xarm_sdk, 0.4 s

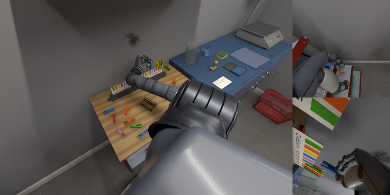R 435 -663 176, -40 -91 -7, 91 -40 5, 8, tips 15 33 124, 24 57 125, 5 57 125, -10 43 56, -22 42 51. L 551 350 211, 0 0 -100, -98 -19 0, 36, tips 15 -21 124, 24 -72 125, 6 -73 125, -10 -40 66, -21 -39 60. Base. Head -58 52. Camera 90 -64 663, 33 -53 -79, -85 -53 0
right.set_servo_cartesian([434.8, -662.5, 176.3, 144.4, 85.1, 30.6])
right.set_gripper_position(75)
right.move_thumb(14.7, 33.3, 123.7)
right.move_index(24.0, 56.6, 125.1)
right.move_middle(5.4, 57.0, 124.7)
right.move_ring(-10.2, 43.0, 55.8)
right.move_little(-21.8, 41.8, 50.6)
left.set_servo_cartesian([550.6, 350.0, 211.4, -179.8, -0.1, -78.9])
left.set_gripper_position(322)
left.move_thumb(15.2, -21.1, 123.9)
left.move_index(23.7, -72.4, 125.1)
left.move_middle(6.4, -72.6, 125.1)
left.move_ring(-9.9, -40.4, 66.1)
left.move_little(-21.1, -39.5, 59.7)
base.move(0.0, 0.0, 0.0)
head.move(-58.2, 51.8)

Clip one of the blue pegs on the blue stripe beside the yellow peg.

right.set_servo_cartesian([431.1, -668.8, 172.9, 144.6, 85.1, 30.9])
right.set_gripper_position(1)
right.move_thumb(18.1, 58.1, 113.9)
right.move_index(21.1, 43.2, 119.5)
right.move_middle(5.1, 45.9, 119.1)
right.move_ring(-10.8, 42.4, 55.6)
right.move_little(-21.4, 41.8, 50.5)
left.set_servo_cartesian([550.8, 349.8, 211.2, -179.9, -0.1, -78.9])
left.set_gripper_position(321)
left.move_thumb(15.3, -20.6, 123.9)
left.move_index(23.7, -72.3, 125.0)
left.move_middle(6.3, -72.7, 125.1)
left.move_ring(-10.0, -40.5, 65.7)
left.move_little(-20.7, -39.5, 59.7)
